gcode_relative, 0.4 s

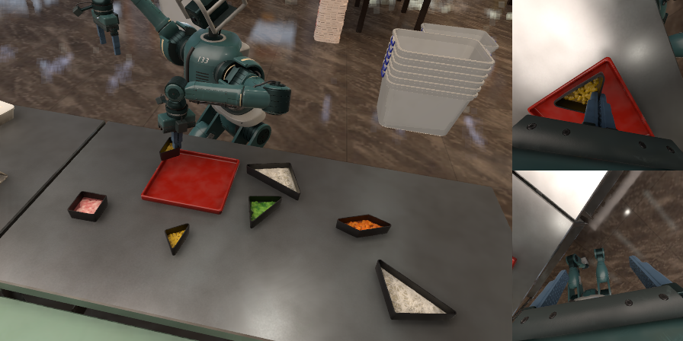R 378 -175 255, 0 0 -100, 0 -100 0, 110. L 392 286 77, 7 -1 -100, -99 14 -7, 2. Base. Camera 892 1172 837, -54 -54 -65, -75 66 7

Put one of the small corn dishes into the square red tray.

T2 G91 G1 X-0.4 Y-2.7 Z-18.1 A0.1 B-0.6 C0.6 S0.0
